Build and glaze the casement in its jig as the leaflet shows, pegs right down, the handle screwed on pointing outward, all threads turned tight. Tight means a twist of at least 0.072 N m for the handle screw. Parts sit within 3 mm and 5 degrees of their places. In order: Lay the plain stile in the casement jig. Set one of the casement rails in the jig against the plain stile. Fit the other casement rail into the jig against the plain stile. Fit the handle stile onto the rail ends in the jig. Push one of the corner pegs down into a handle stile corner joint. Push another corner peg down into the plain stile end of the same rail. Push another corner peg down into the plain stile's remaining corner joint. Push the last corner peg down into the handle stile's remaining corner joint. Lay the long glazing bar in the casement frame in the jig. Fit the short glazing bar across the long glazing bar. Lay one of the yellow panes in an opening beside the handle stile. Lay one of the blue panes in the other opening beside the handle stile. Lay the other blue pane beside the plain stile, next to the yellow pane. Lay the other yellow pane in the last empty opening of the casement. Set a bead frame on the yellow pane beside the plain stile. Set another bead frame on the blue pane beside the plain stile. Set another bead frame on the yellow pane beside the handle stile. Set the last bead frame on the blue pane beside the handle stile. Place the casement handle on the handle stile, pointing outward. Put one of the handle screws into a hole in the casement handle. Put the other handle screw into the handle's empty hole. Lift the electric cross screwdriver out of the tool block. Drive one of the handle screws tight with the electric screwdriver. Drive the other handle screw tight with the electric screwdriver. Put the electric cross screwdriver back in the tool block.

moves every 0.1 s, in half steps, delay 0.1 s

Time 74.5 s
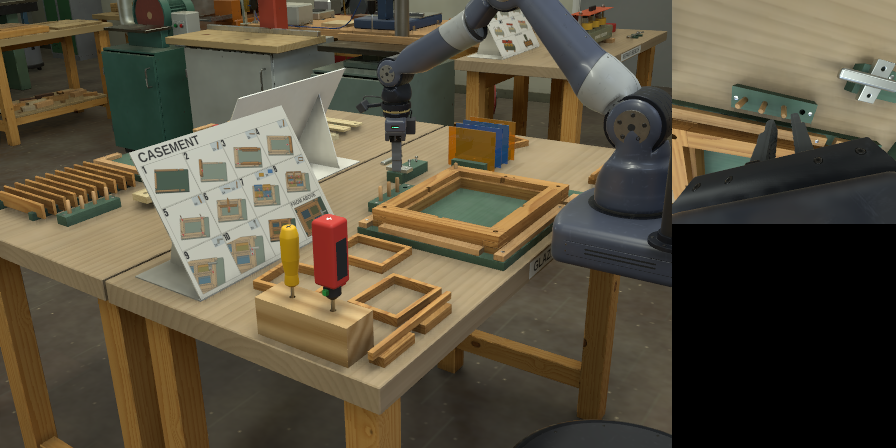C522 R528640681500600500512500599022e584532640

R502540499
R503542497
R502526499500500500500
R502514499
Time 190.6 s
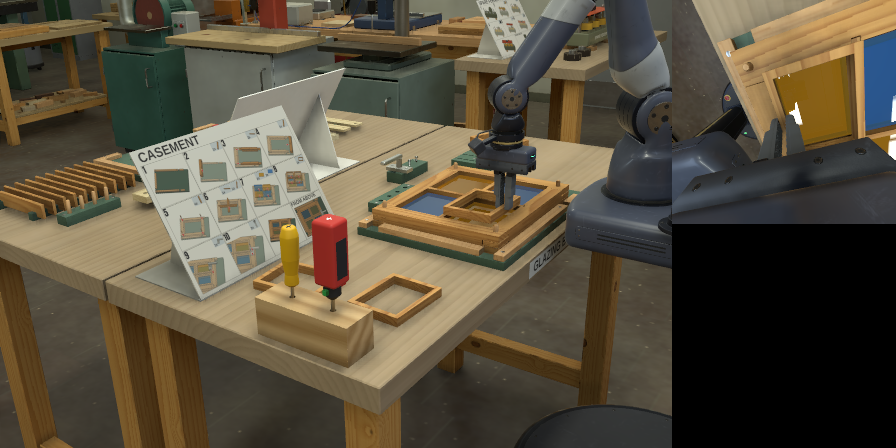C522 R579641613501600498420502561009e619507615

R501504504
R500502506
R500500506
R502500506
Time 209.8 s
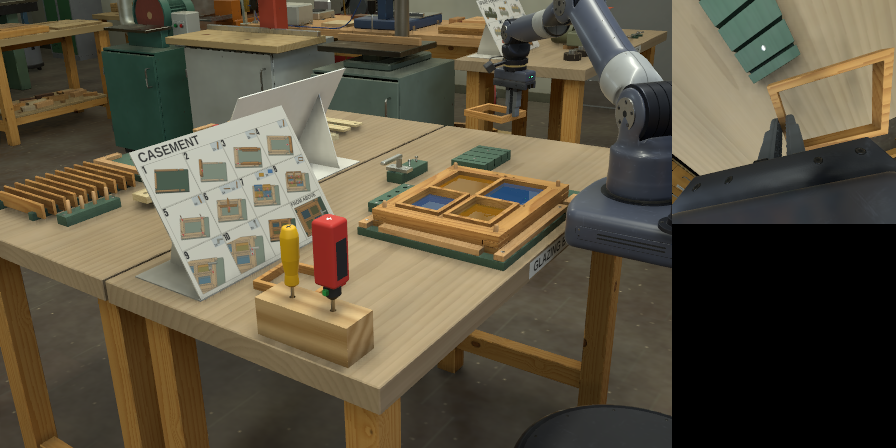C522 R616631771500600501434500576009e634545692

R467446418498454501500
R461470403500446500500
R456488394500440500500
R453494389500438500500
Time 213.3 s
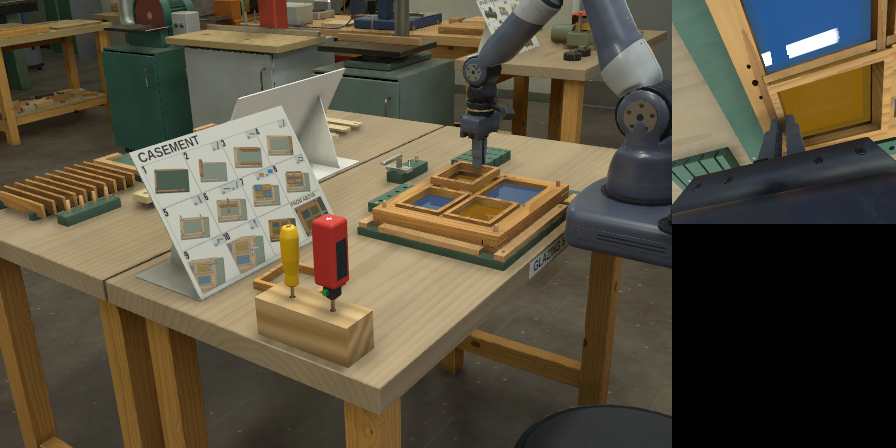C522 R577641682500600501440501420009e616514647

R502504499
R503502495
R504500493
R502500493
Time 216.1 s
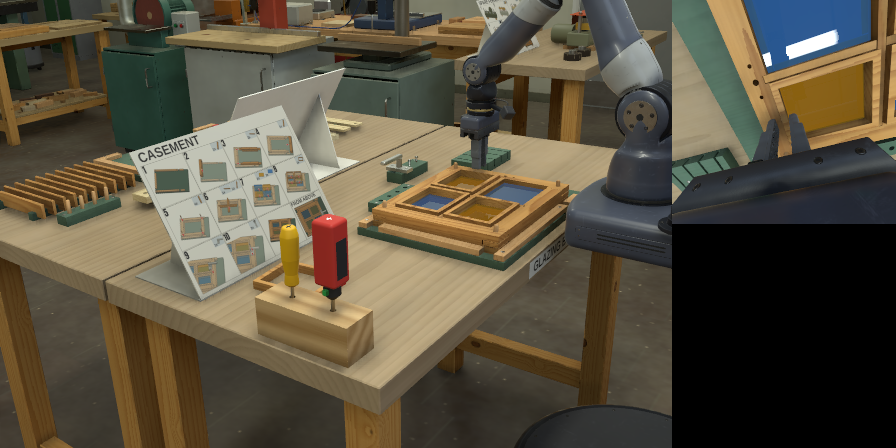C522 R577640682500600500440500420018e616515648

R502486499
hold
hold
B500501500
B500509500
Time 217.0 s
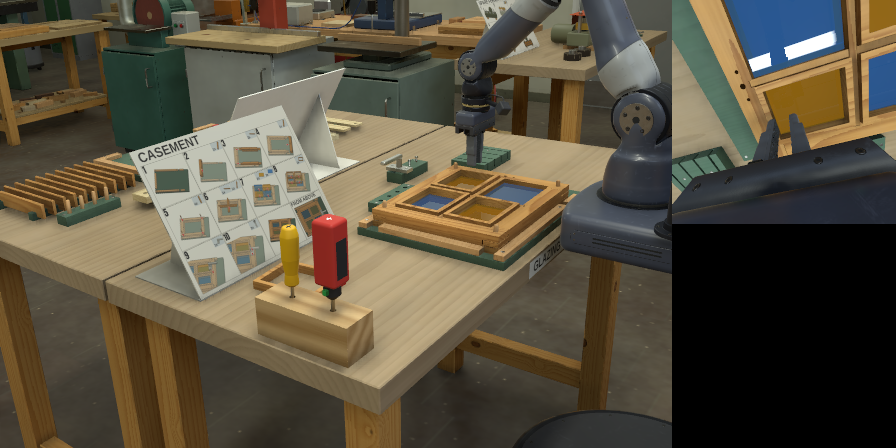C522 R572637675500600499440499420018e612513638

B499547501
B500534501
R504500505 B500519500
hold
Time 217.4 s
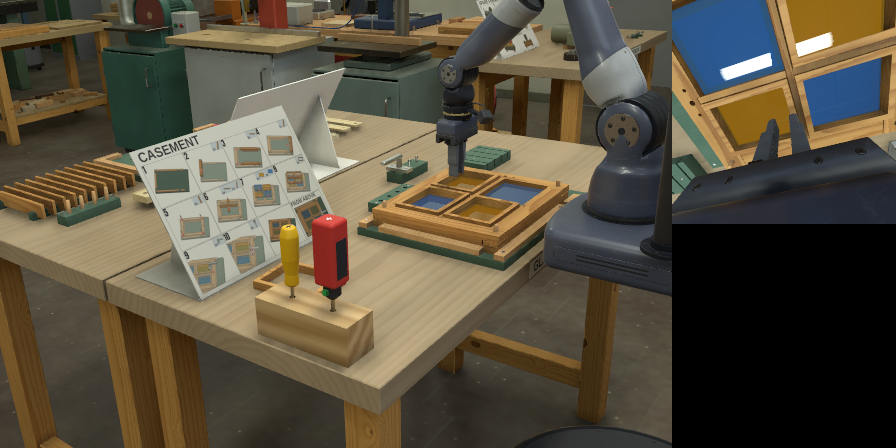C522 R560637658500600500440500420018e601513622

hold
hold
hold
hold
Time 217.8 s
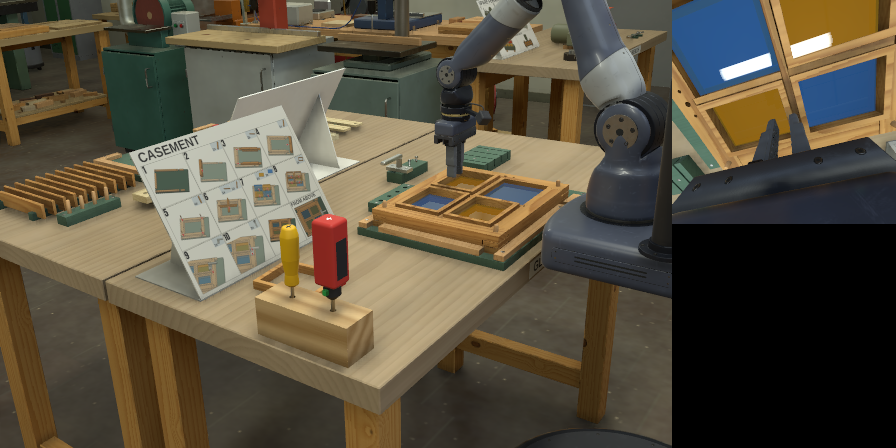C522 R559637658500600499440500420018e600513621

hold
R499500496500500500514
R482500480
R459498460
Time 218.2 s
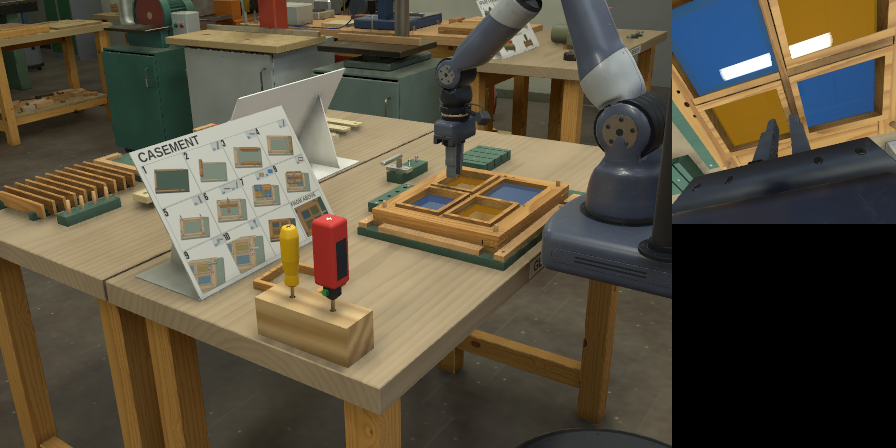C522 R559637657500600499440500420018e600513621

R435498436500498500500
R421500421
R412500413500496500500
R414498413
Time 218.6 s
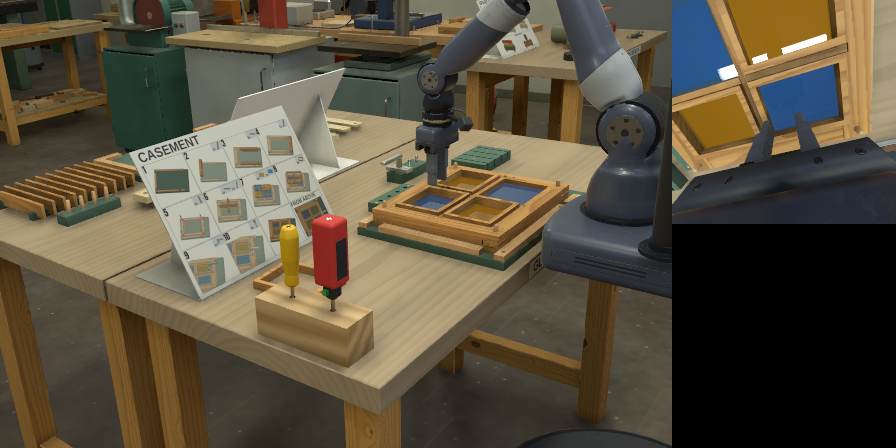C522 R546637645501600500441500419032e593514616

R411498410
R411500411499498502500
R409500412499496502500
R411498411
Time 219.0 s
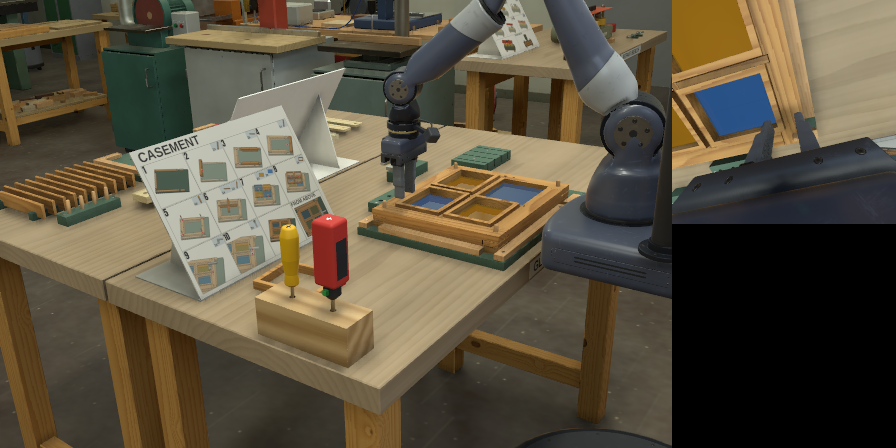C522 R526637626501600500442501418032e583518607

R414498413498498501500
R412500415
R412504413501498502500
R412510413501496502500
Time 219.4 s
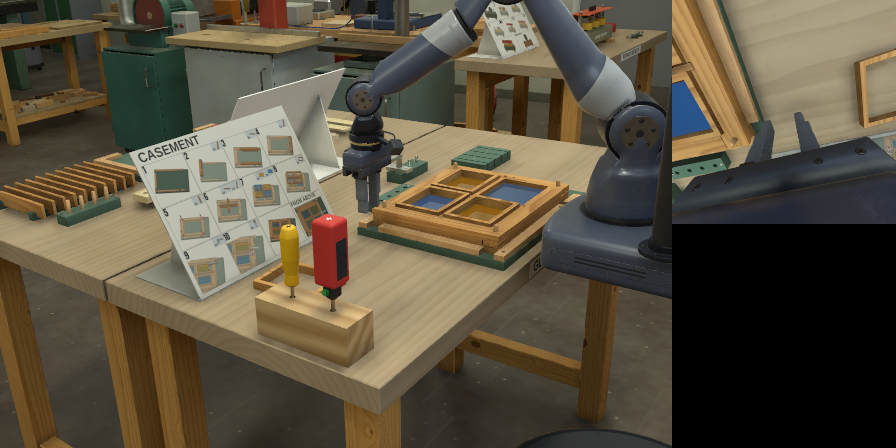C522 R506637606501600500444501417032e572525599

R417524418
R430538431498498501500
R444544446
R458542456
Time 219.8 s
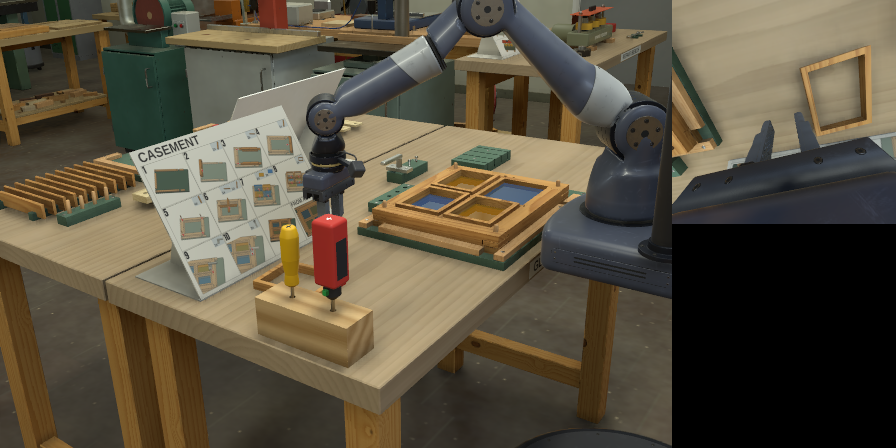C522 R488643589501600501445501416032e559538590

R473532471501498502500
R485518484
R492508494
hold
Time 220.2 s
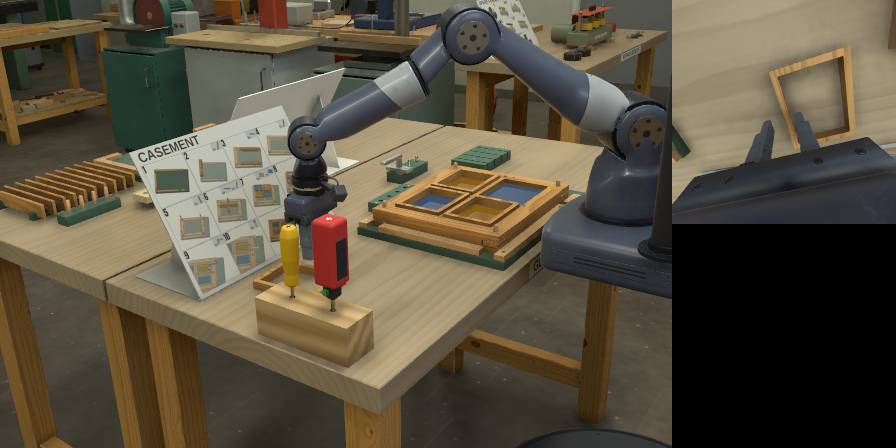C522 R481650582501600501446501416032e553547586

hold
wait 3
R502496501
hold
hold
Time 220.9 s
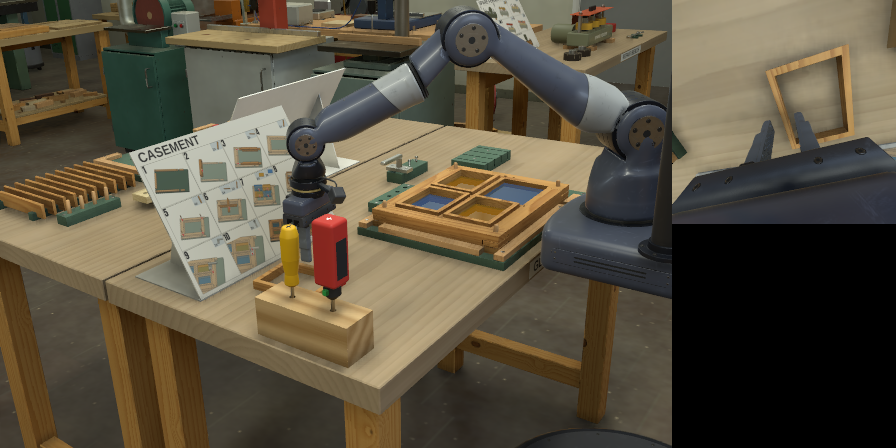C522 R480650581501600501446501416032e553548586

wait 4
R504516501498500501500
R504534501
R504536501
R502524499
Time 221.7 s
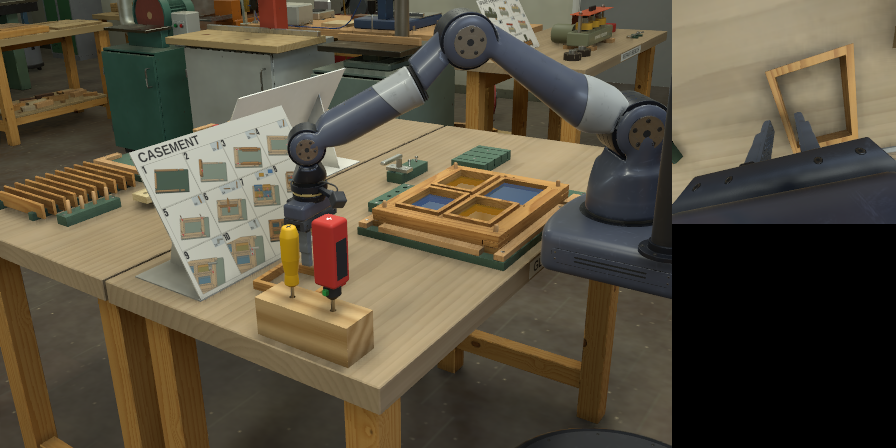C522 R481654582501600500446500416032e552550587

R504510499
hold
hold
R502498501500500500468
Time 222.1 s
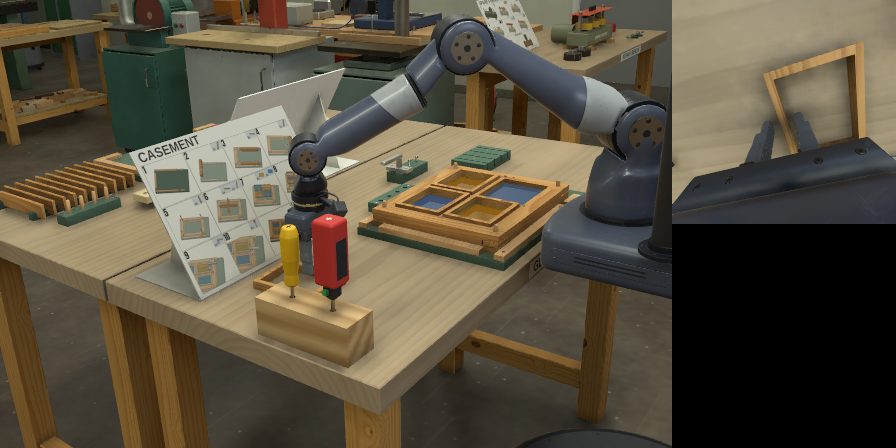C522 R481657581500600500446500416032e551551586

hold
hold
hold
hold
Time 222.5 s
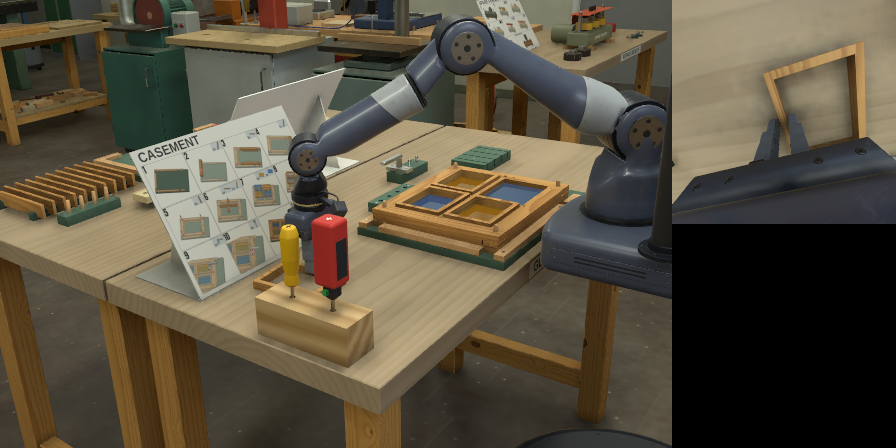C522 R481657581501600500446500416011e551551586

hold
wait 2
R507474504500502500500
R517448508500506500500
R534420515501512502500
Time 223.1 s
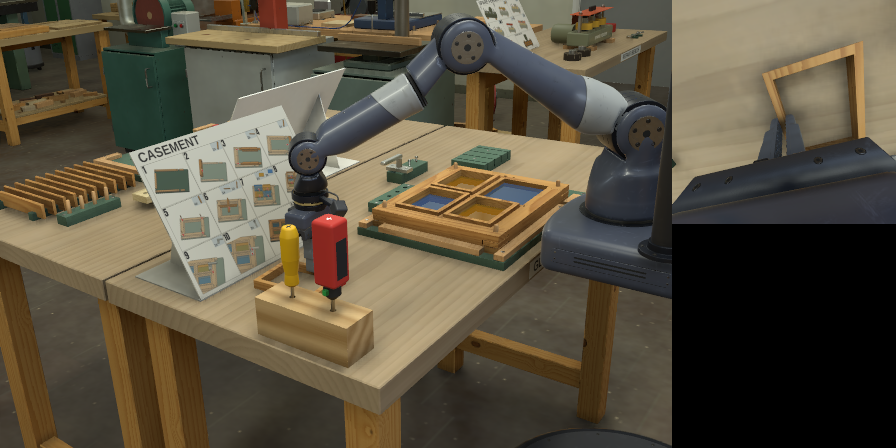C522 R481656582501600500446500416009e552550587

R547402524500518500500
R555388530500520500500
R559392531499522498500
R568402534499526498500
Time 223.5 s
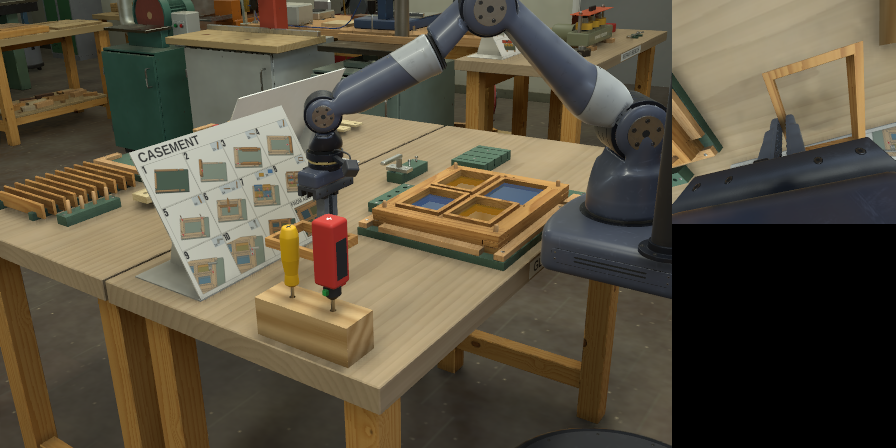C522 R490636586500600500436500423009e563533589

R579418541500530500500
R594446550500536500500
R606474554499540498500
R613490558499544498500
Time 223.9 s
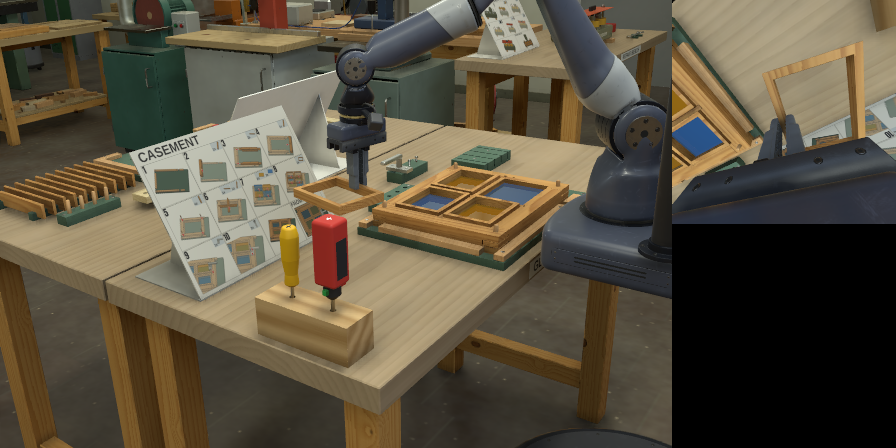C522 R506619595499600500421499439009e581518593

R616498560499546498500
R616500560500544500500
R615500558500544500500
R618498559501544498500
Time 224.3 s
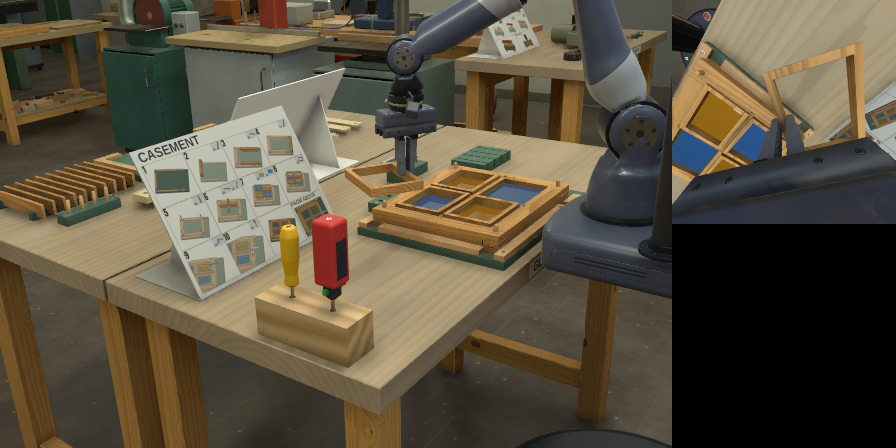C522 R530618607500600499405499468009e598508597

R613498558501544498500
R611500559500544500500
R614500560500544500500
R614500562501544498500
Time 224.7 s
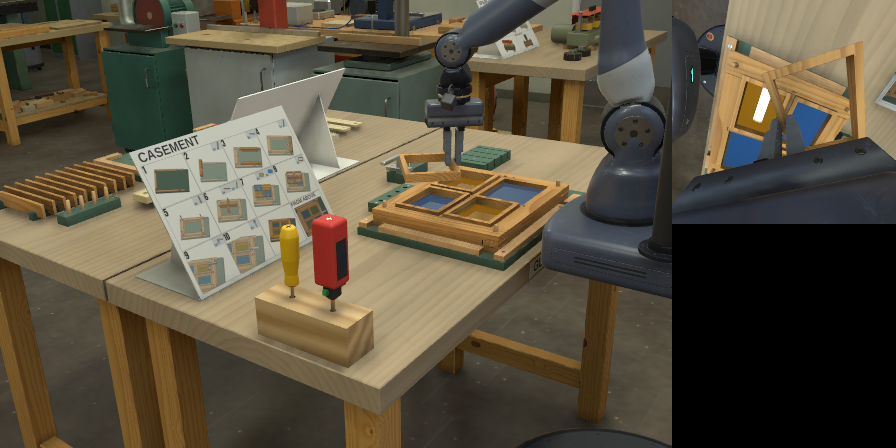C522 R555618620499600499400499502009e616503598

R614504560501544498500
R611522557501544498500
R604542555501540498500
R590562551501534498500
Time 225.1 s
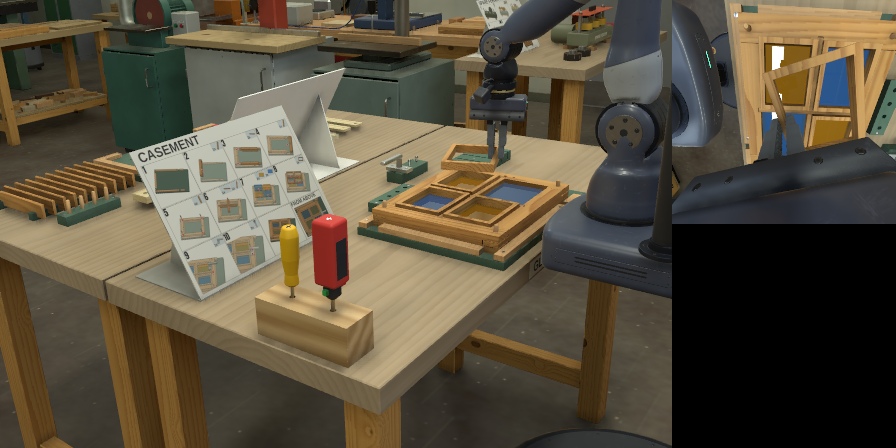C522 R580620632500600499406500534009e628502595

R575572541502528499500
R558568533502524499500
R547556526499518498500
R532538518499512498500
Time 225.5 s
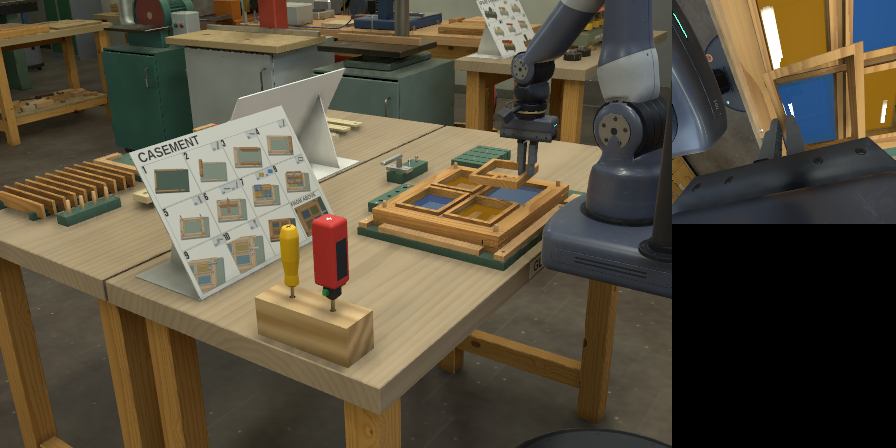C522 R597634641499600499417500555009e623503605

R520526513502506499500
R510512505502502499500
hold
hold
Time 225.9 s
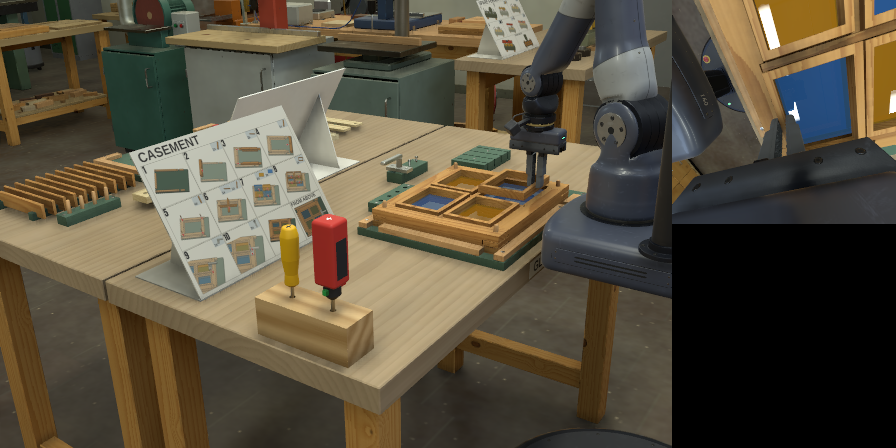C522 R602640643500600499420501560009e620505612

hold
R501500502
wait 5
R500500500
R498502501
hold
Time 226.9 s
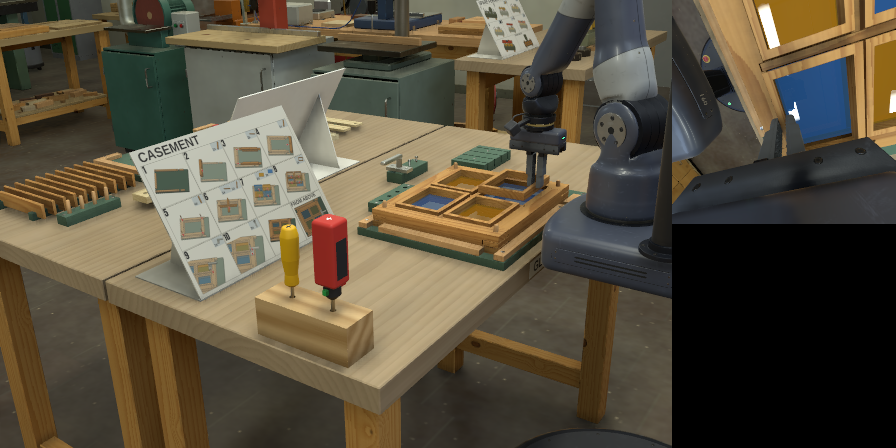C522 R602640643500600499420501560009e620505613

hold
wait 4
R502500499499502498500
R502504499501502496500
R502506501
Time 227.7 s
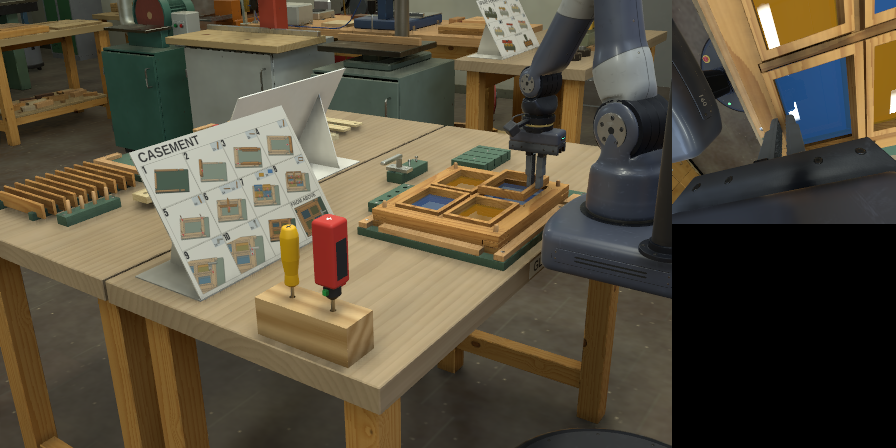C522 R602641643501600499420501560009e620505613

R502504501501500496500
R500502500
R496500499
R496500499
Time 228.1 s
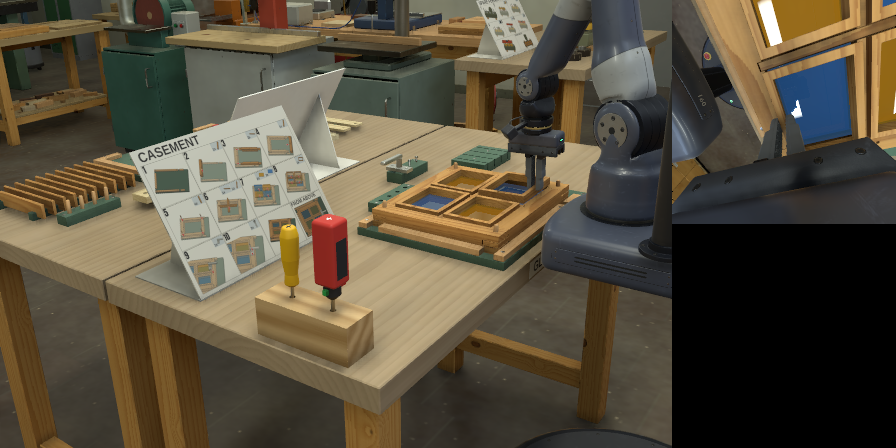C522 R602642643504600499421504561009e618506614

R496502499
R498506499499500504500
R500508500500500506500
R502508499500500506500
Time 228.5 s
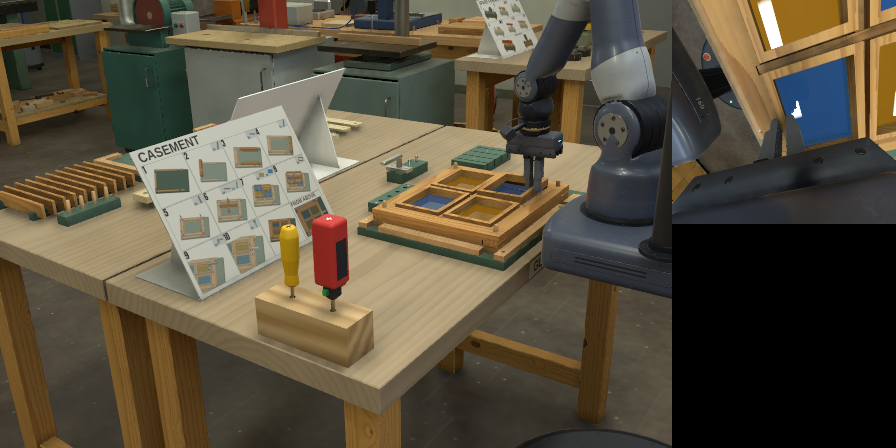C522 R601642643503600499421503561009e618506615

R502506499
R502504499501500502500
hold
hold
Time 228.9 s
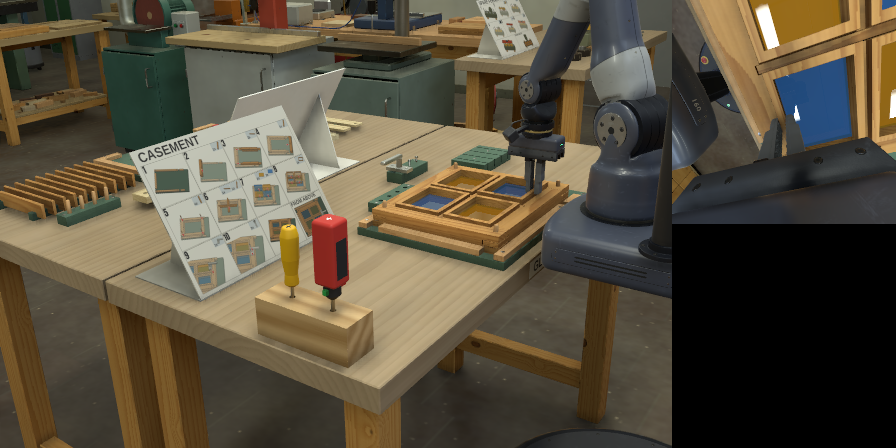C522 R601644643500600499421500561009e618506617

hold
R502504499
R502510501
hold
hold
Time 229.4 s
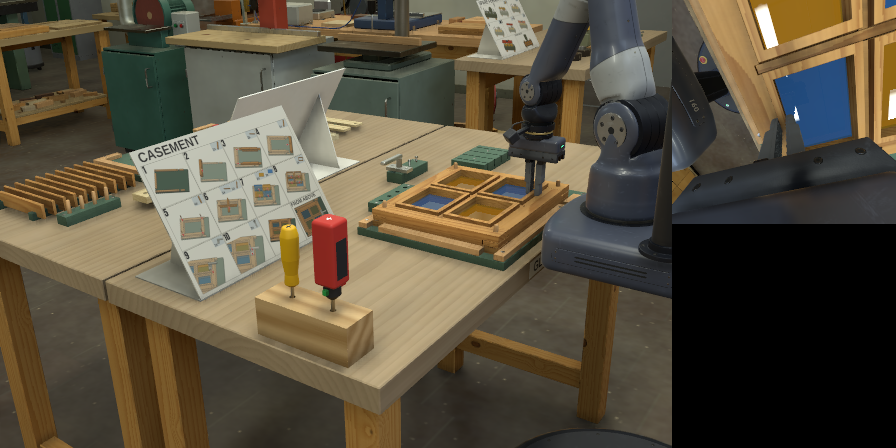C522 R601645643500600500420500561009e617507618

R500502500500500500510
R499500498500502500509
hold
hold
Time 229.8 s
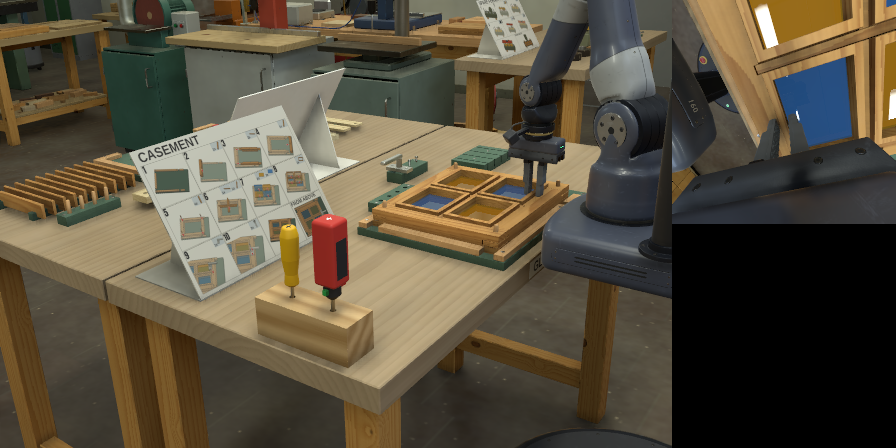C522 R601645643500600499421500561018e617507618

hold
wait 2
R502476499
R501454502500500500519
R492456509
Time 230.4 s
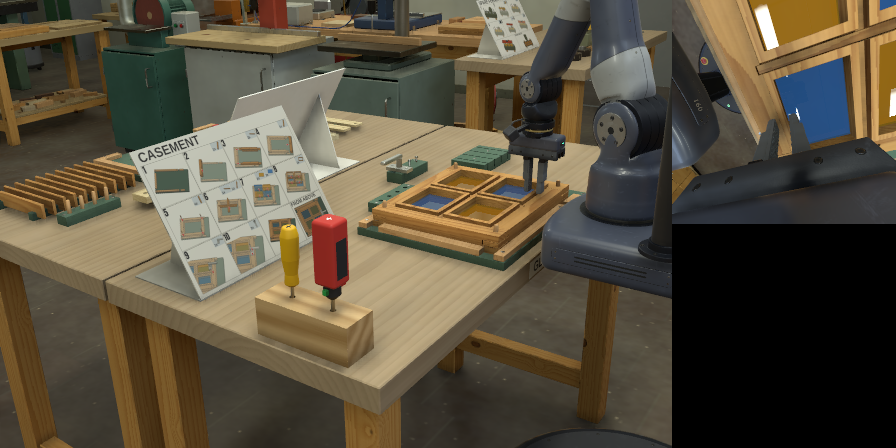C522 R601642643500600500421500561018e618506616

R479470521
R457486544
R439496562
R425500576
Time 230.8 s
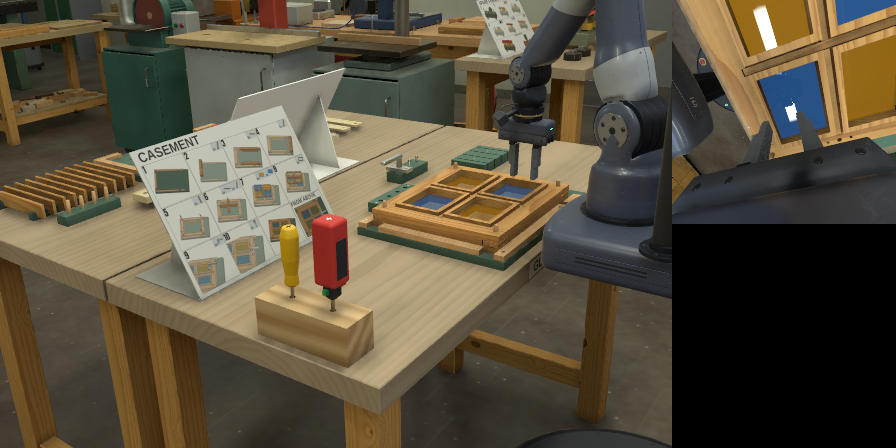C522 R595636650500600500421500561037e620505612

R418500583
R416500583
R413500586
R416500583
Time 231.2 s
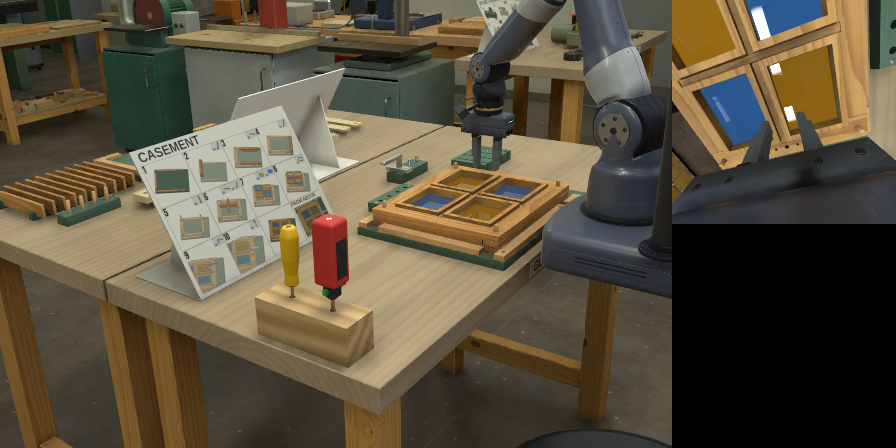C522 R576636668500600499421501561037e609511624

R416500583
R414498584
R416498583
R418500583
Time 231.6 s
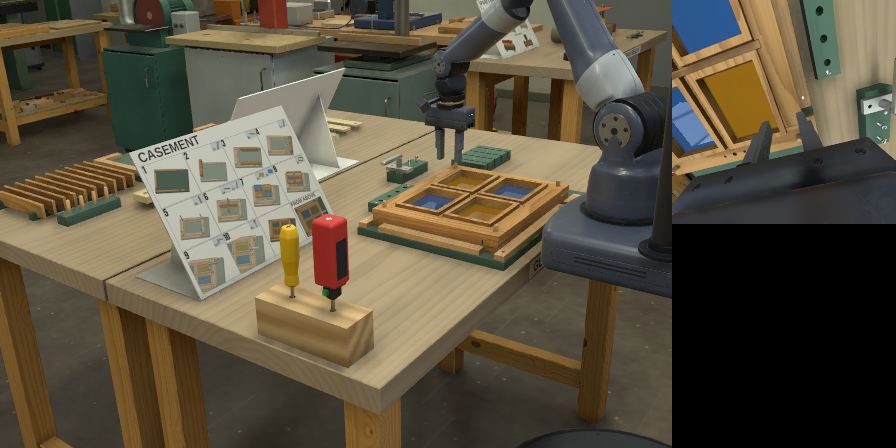C522 R558637687500600499421501561037e598520635

R416500583
R421498579
R428498573
R439498562
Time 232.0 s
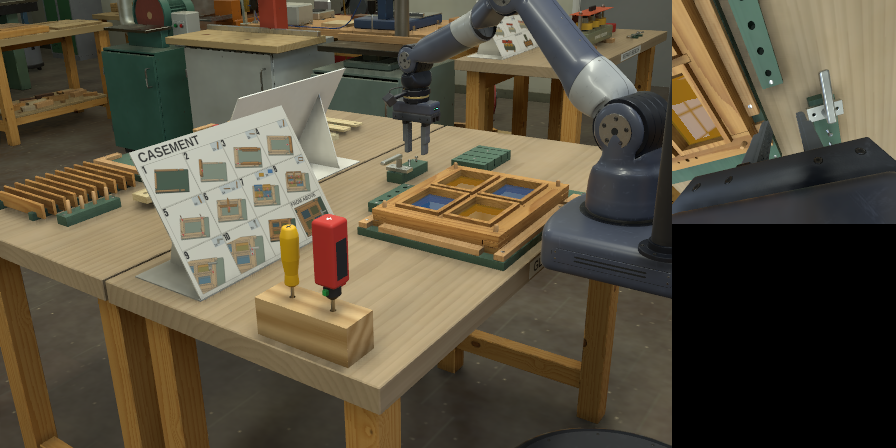C522 R540637705500600499421501561037e588535646

R450498550
R466498535502498501500
R479498521
R490498509
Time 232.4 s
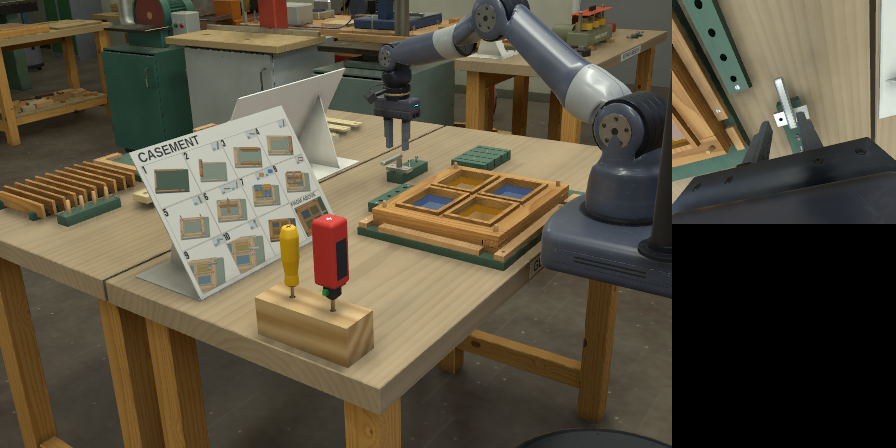C522 R530637714500600500421501561037e582548653

hold
hold
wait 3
R502496499
hold
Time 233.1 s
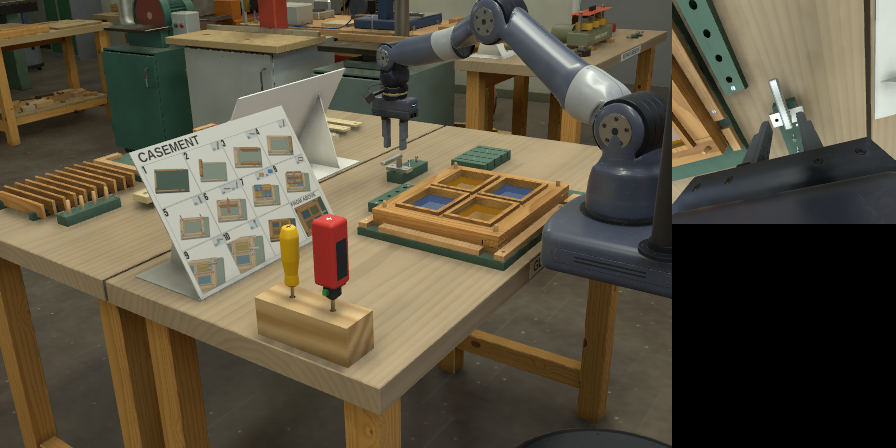C522 R529637715500600500421500561037e581550654

hold
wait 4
R501520498
R499542498
R499544498499500498500
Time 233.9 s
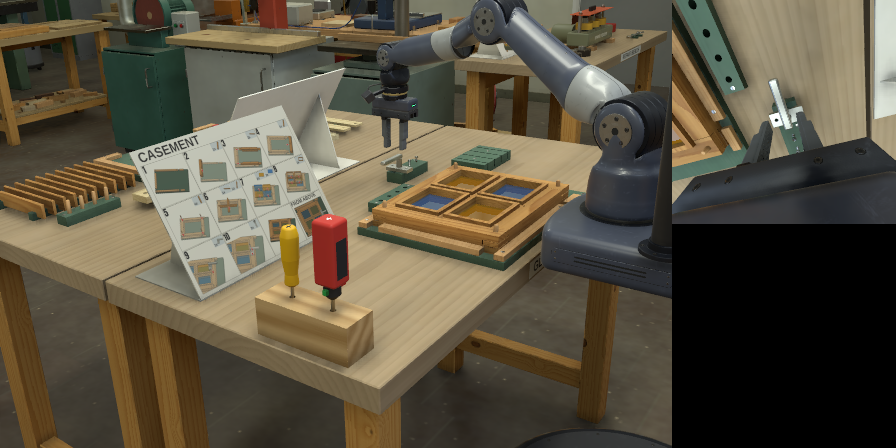C522 R529638715500600500421500561037e581550654

R499532498
R501514498
hold
R502498499
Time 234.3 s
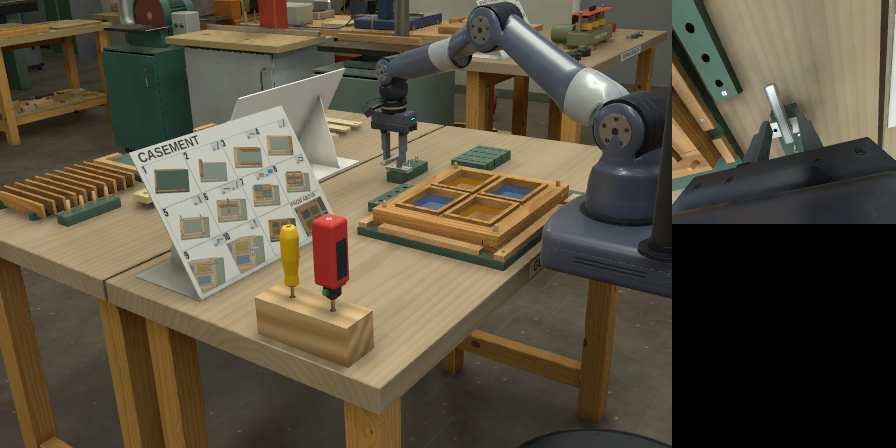C522 R529646715501600500421501561037e579554655

R502498499500500500463
hold
hold
hold
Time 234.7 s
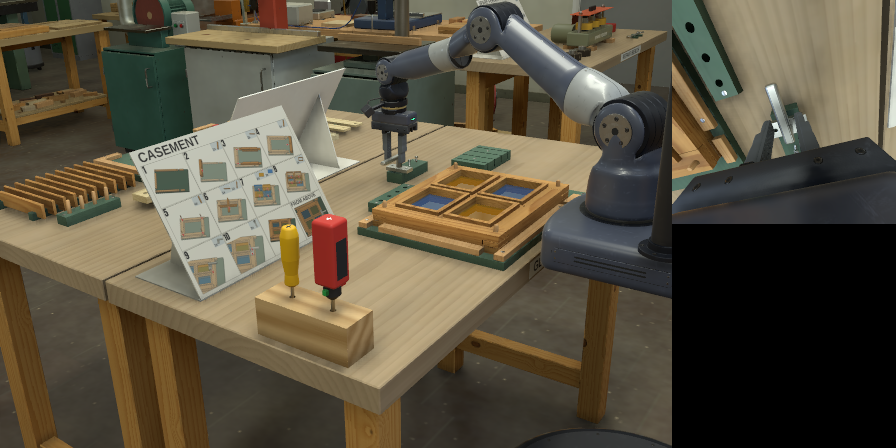C522 R529646715501600500421501561027e579554655

hold
hold
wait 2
R502474499
R502450499500498500500
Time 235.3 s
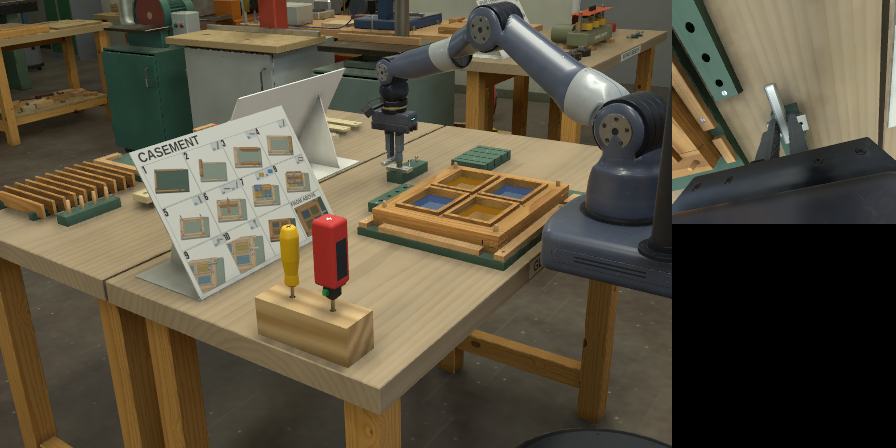C522 R529646715501600500421501561014e579554655

R511440495501488502500
R522442489500474500500
R536436481500454500500
R547434476500438500500
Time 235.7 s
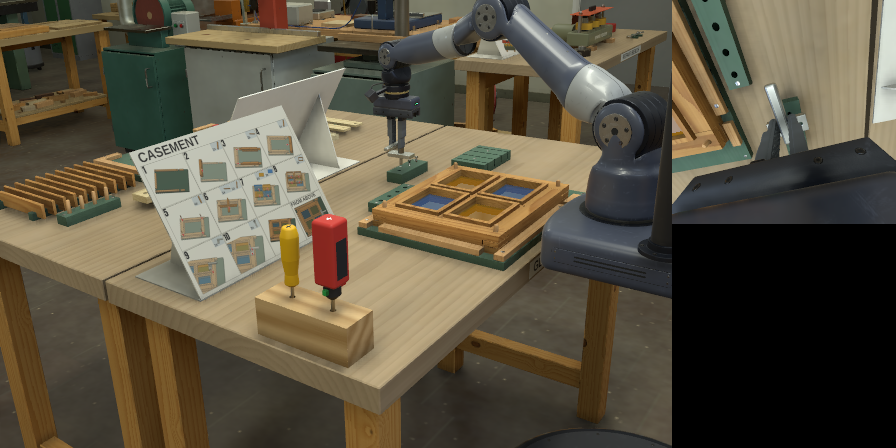C522 R531634714500600500415500552014e582547652

R555442473500430500500
R555460473499430498500
R555476473499426498500
R557490473498426501500
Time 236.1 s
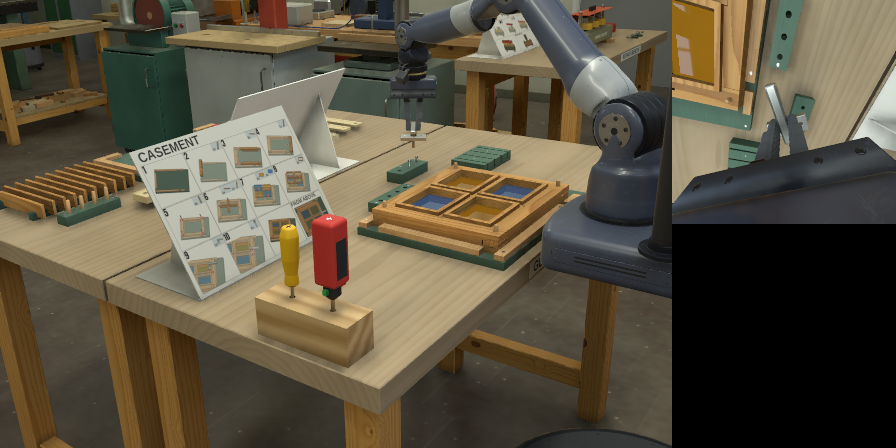C522 R542623709500600500400500505014e590533646

R556496471498428501500
R556496471500428500500
R557498473502426499500
R557498473500428500500
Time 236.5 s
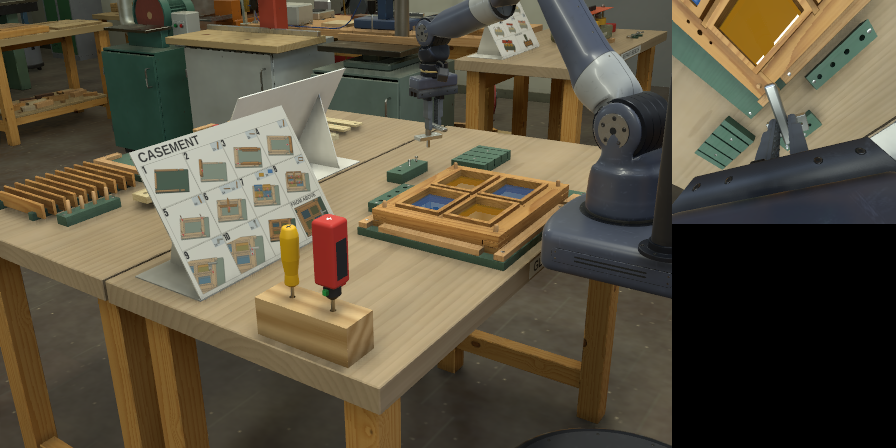C522 R554622703500600500413500451014e598524641

R554498472499426498500
R554498472499426498500
R555498473500428500500
R557498473500428500500
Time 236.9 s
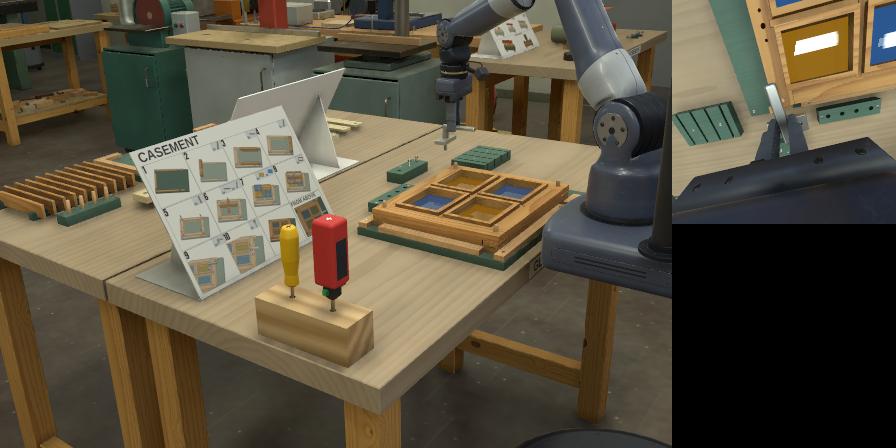C522 R565622697501600500452500412014e604518636

R556498471500426500500
R554498472500428500500
R557500473500428500500
R555506473500428500500
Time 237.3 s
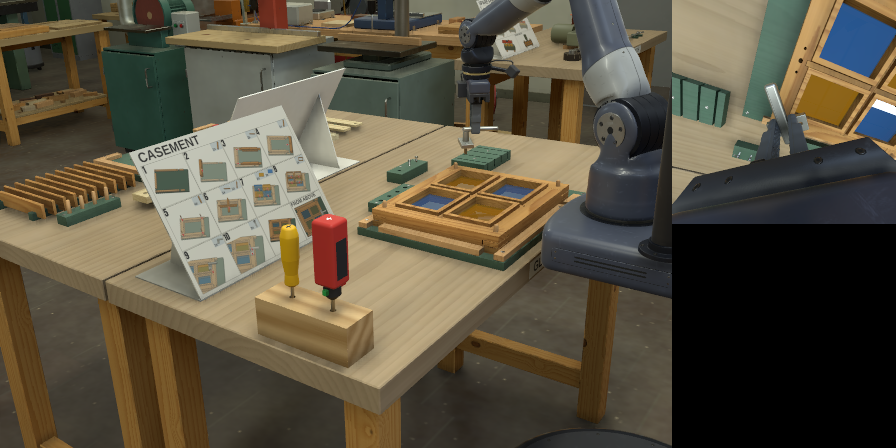C522 R578622690500600500505500400014e611513630

R554516472500428500500
R552522472500428500500
R548526478500436500500
R541528482499448498500
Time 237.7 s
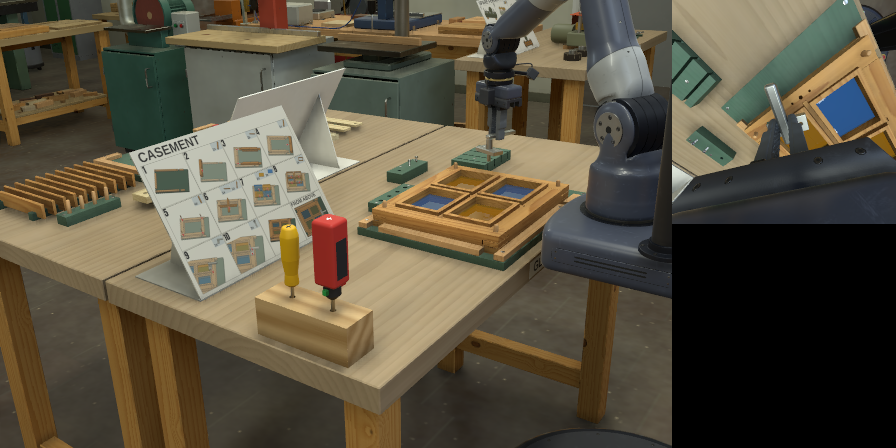C522 R589625684500600500557500418014e616510627

R529522485499462498500
R518514491500476500500
R509506495500488500500
R503502497500496500500
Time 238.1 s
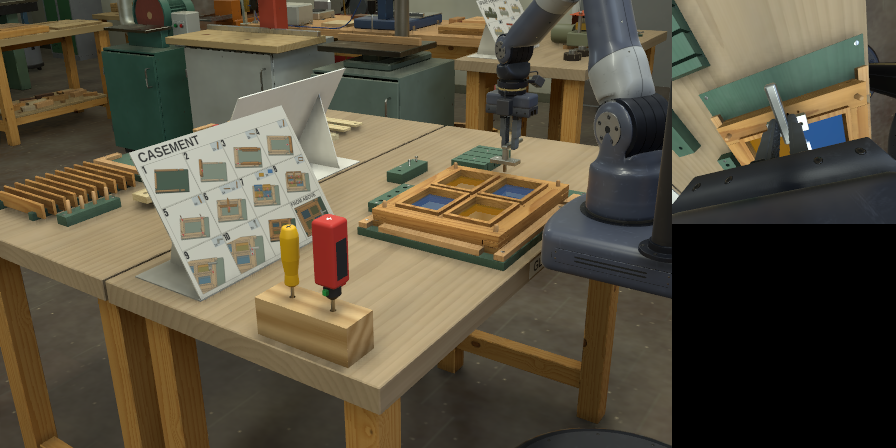C522 R596630681500600499578499438014e618510627

hold
hold
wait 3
R501504502
R499510504
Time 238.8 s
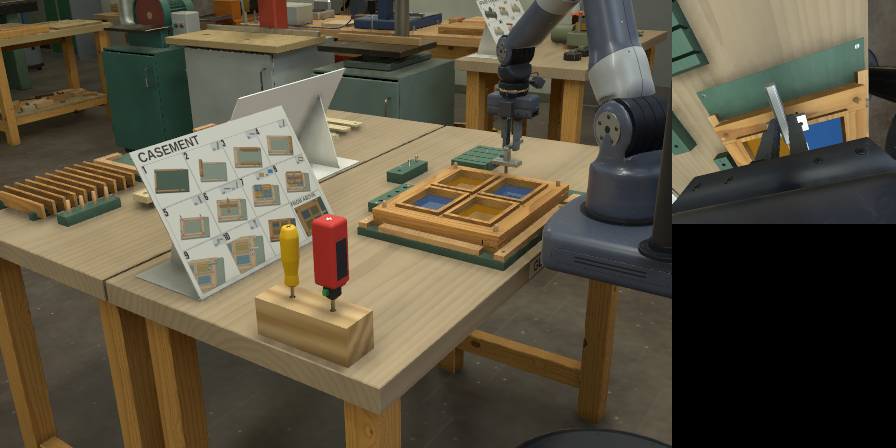C522 R596630681500600499580499439014e618510627

R501510504
R500506500
R501504498
R502504499
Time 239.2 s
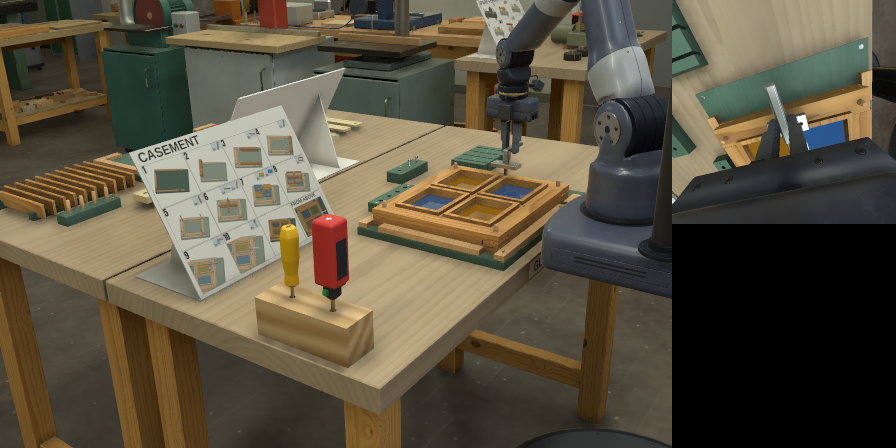C522 R596632682500600499580499439014e617511629

hold
R500500500
hold
hold
R502508499
